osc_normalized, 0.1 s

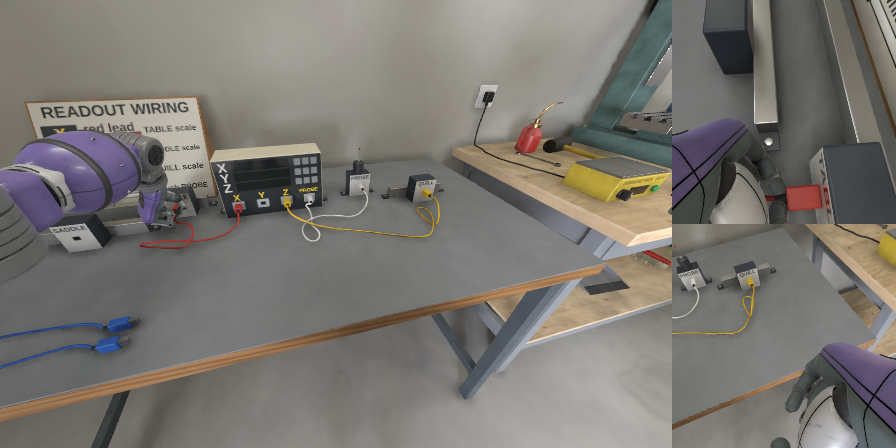R 437 -282 253, -25 56 -79, 88 -21 -43, 15, tips 17 26 107, 17 68 108, 6 44 75, -10 40 66. L 664 533 24, 62 -16 -77, 53 -64 56, 0, tips 14 -38 104, 19 -53 107, 6 -44 63, -10 -42 56. Base. Camera 203 15 382, 80 15 -57, 19 -98 0

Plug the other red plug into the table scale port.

[0.000, 0.000, 0.000, 0.000, 0.000, 0.000, 0.68, 0.000, 0.000, 0.000, 0.000, 0.000, 0.000, 0.000, 0.000, 0.000, 0.000, 0.000, 0.000, -0.006, -0.001, 0.000, 0.000, 0.000, 0.000, 1.00, 0.000, 0.000, 0.000, 0.000, 0.000, 0.000, 0.000, 0.000, 0.000, 0.000, 0.000, 0.000, 0.000, 0.000, 0.000]
